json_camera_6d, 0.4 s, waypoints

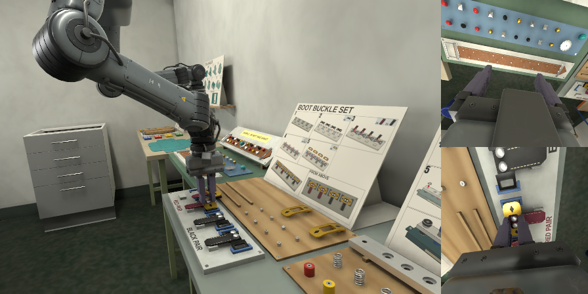R -37 140 789, 7 98 19, -94 13 -31, 18. L -94 -122 1284, 7 98 20, 33 16 -93, 94. Base. Camera 1130, -7 -98 -20
{"right": {"position": [-0.037, 0.140, 0.789], "rotation": [0.328, 0.161, -0.931, -0.942, 0.128, -0.310], "gripper": 0.018}, "left": {"position": [-0.094, -0.122, 1.284], "rotation": [0.943, -0.128, 0.308, 0.327, 0.165, -0.931], "gripper": 0.094}, "base": [0.000, 0.000, 0.000]}

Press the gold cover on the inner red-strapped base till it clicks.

{"right": {"position": [-0.036, 0.152, 0.792], "rotation": [0.327, 0.159, -0.932, -0.942, 0.128, -0.309], "gripper": 0.018}, "left": {"position": [-0.094, -0.122, 1.285], "rotation": [0.943, -0.128, 0.308, 0.327, 0.165, -0.931], "gripper": 0.094}, "base": [0.000, 0.000, 0.000]}
